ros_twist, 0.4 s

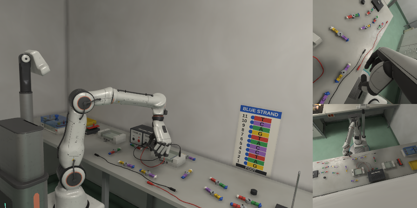R 449 -194 162, -17 42 -89, -7 -91 -42, 12, tips 24 43 154, 25 91 156, 9 62 105, -14 57 93, -30 55 84. Base. Camera -588 -926 720, 80 56 -21, 59 -81 7

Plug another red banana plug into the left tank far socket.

twist: {linear: {x: -0.016, y: -0.021, z: -0.032}, angular: {x: 0.45, y: -0.11, z: 0.54}}
gripper: {position: 0.012}
thumb: {thumb_x: 0.000, thumb_y: 0.000, thumb_z: 0.000}
index: {index_x: 0.000, index_y: 0.000, index_z: 0.000}
middle: {middle_x: 0.000, middle_y: 0.000, middle_z: 0.000}
ring: {ring_x: 0.000, ring_y: 0.000, ring_z: 0.000}
little: {little_x: 0.000, little_y: 0.000, little_z: 0.000}
cmd_vel: {linear: {x: 0.000, y: 0.000}, angular: {z: 0.000}}
